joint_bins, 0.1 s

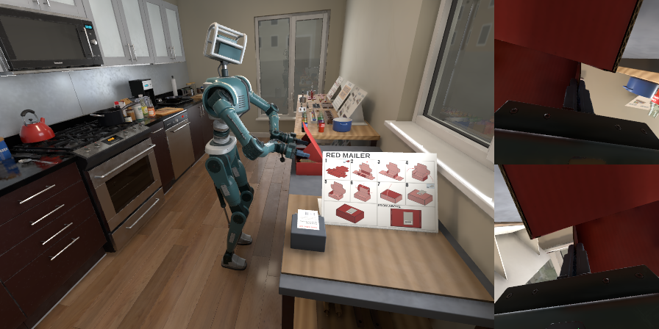R joints 43 31 -92 103 -36 -82 106, 506 -109 122, 97 -8 -21, 10 99 6, 3. L joints 51 30 -101 104 -31 -83 110, 508 103 121, 97 5 -23, -6 100 -4, 2. Torso joints 482. Base. Camera 415 -1382 648, -19 89 -42, 98 18 -6

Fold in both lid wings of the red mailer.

125 125 125 120 115 126 135 8 125 127 125 121 116 128 135 41 128 128 128 128
